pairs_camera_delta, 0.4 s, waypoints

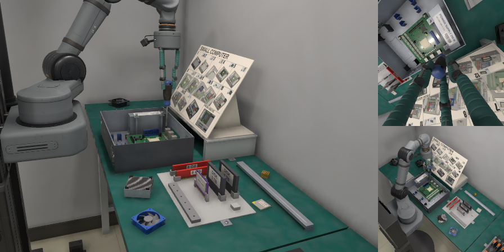R -85 -157 1206, -2 97 24, -52 -22 82, 36. Base. Camera 491, 5 -93 -35

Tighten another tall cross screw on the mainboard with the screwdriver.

position x=+3 y=+3 z=-1 rotation rx=-2.8 ry=+49.8 rz=+19.2 grip=-35 | base forward=+0 left=+0 turn_left=+0.0
